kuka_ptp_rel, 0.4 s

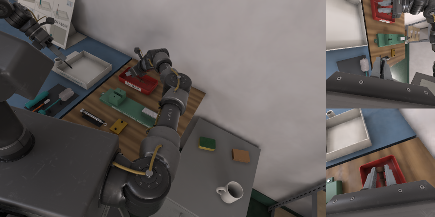R joints 84 7 -94 44 -44 19 -113, 744 -6 42, 27 61 -74, 92 -40 0, 23. L joints 106 52 -101 95 -54 41 117, 550 239 200, -2 -71 -71, -51 -60 61, 5. Torso joints 648. Base. Camera -79 -260 790, 64 2 -76, 21 -96 16

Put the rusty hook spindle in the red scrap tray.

R: PTP_REL {A1 -1.18, A2 -0.86, A3 -0.99, A4 -1.84, A5 1.09, A6 0.47, A7 -0.82}
R: GRIP(0.0)
L: GRIP(0.2)
